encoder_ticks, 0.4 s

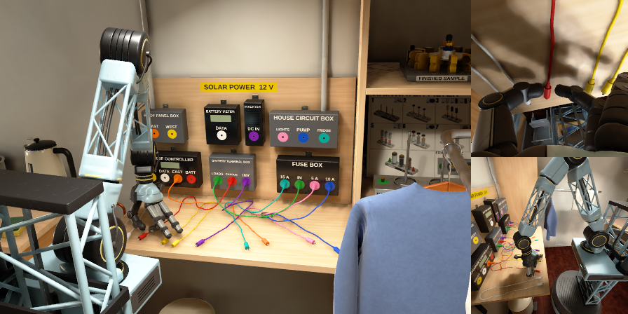R joints 3 27 21 127 -13 40 129, 492 123 22, -19 -4 -98, -17 -98 7, 18, tips 0 -22 158, 30 123 159, 0 20 160, -30 122 159. Torso joints 461. Base. Camera -755 -720 836, 87 34 -35, 35 -94 -5
2080,2356,2289,3495,1898,2499,3510,18,0,-22,158,30,123,159,0,20,160,-30,122,159,461,0,0,2048

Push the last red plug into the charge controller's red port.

2071,2372,2282,3511,1863,2448,3538,18,0,-22,158,30,125,157,0,20,160,-30,126,156,461,0,0,2048
